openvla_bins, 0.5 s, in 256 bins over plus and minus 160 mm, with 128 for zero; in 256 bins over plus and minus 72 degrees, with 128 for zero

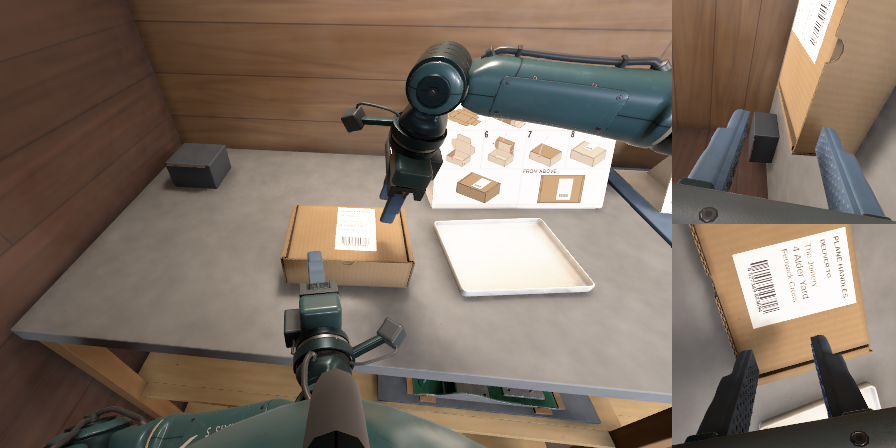R 85 -32 487, -14 61 78, 7 -78 62, 40. L -31 77 455, -12 -55 83, 0 84 55, 50. Base. Head 0 43. Camera 475, 0 -73 -68

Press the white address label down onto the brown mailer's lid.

131 126 126 128 128 128 116 126 128 127 128 128 128 117 128 128 128 128 128
